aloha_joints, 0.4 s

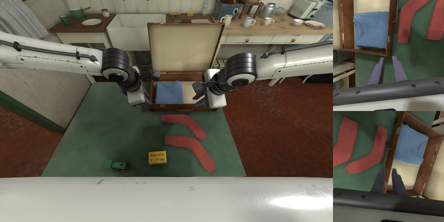R joints 112 42 -122 121 73 -55 -12, 477 -140 161, 39 14 -91, 91 8 40, 22. L joints 105 34 -112 115 73 -63 8, 485 92 163, 37 -12 -92, -91 -22 -34, 25. Torso joints 402. Base. Head 0 55. Camera 142 0 560, 57 0 -82, 0 -100 0
[1.828, 0.595, -1.950, 2.013, 1.280, -1.099, 0.145, 0.20, 1.962, 0.739, -2.131, 2.114, 1.266, -0.954, -0.211, 0.17, 0.402, 0.000, 0.000, 0.000, 0.000, 0.960]

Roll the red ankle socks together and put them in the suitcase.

[1.795, 0.561, -1.912, 1.955, 1.388, -1.145, 0.284, 0.20, 1.967, 0.741, -2.141, 2.107, 1.358, -0.977, -0.340, 0.20, 0.402, 0.000, 0.000, 0.000, 0.000, 0.959]
